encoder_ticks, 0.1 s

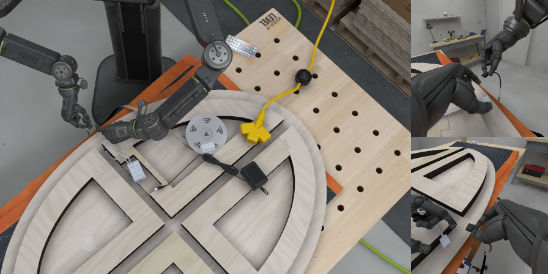R joints 81 44 -102 118 -145 63 -40, 522 -76 82, 17 59 -79, 82 -53 -21, 0, tips 13 30 104, 13 48 105, 5 38 53, -9 36 48, -19 35 43. L joints 71 30 -86 73 133 -50 -35, 527 0 82, -43 -42 -80, -49 85 -19, 28, tips 13 -12 105, 13 -69 105, 5 -36 63, -8 -34 55, -18 -33 50. Torso joints 811. Camera 1195 257 1643, -39 4 -92, -5 100 6
2975,2547,884,3390,397,2762,1590,0,13,30,104,13,48,105,5,38,53,-9,36,48,-19,35,43,2853,2386,1064,2874,3563,1478,1653,28,13,-12,105,13,-69,105,5,-36,63,-8,-34,55,-18,-33,50,811

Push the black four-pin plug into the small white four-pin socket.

2975,2548,884,3390,397,2762,1590,0,14,38,102,14,40,102,5,38,54,-9,36,47,-18,34,43,2848,2382,1065,2865,3567,1476,1656,20,13,-16,104,13,-59,105,5,-36,63,-8,-33,55,-18,-33,49,811
